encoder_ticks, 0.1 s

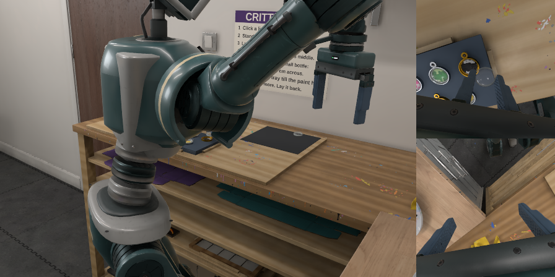R joints -11 129 34 122 -48 85 -135, 324 -261 302, 0 0 -100, 0 100 0, 110. L joints 107 83 -118 131 -96 80 46, 320 329 75, 0 0 -100, -3 -100 0, 33. Torso joints 413. Base. Camera -229 -824 500, 40 85 -34, 91 -42 2
1928,3511,2433,3436,1503,3012,517,110,3270,2991,701,3533,961,2958,2572,33,413,0,0,2048

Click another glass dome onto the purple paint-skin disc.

1928,3512,2434,3436,1502,3012,517,110,3270,3138,715,3579,934,3008,2480,23,413,0,0,2048
